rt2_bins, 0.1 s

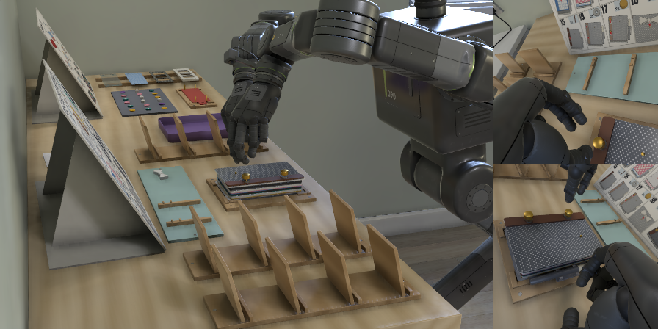R 379 -133 58, -22 22 -95, 70 72 1, 16, tips 18 25 107, 17 68 107, 7 44 74, -10 41 66, -22 39 59. L 452 37 92, 0 0 -100, -72 -69 0, 23, tips 15 -28 124, 24 -66 126, 6 -66 125, -10 -41 66, -21 -39 60. Base. Camera 825 1295 531, -27 -90 -33, -96 29 0

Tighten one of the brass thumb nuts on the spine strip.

0 128 128 128 128 128 128 214 128 128 128 128 128 128 128 128 128 128 128 128 128 128 128 128 128 124 128 128 128 193 128 128 128 128 128 128 128 128 128 128 128 128 128 128 128 128 128 128
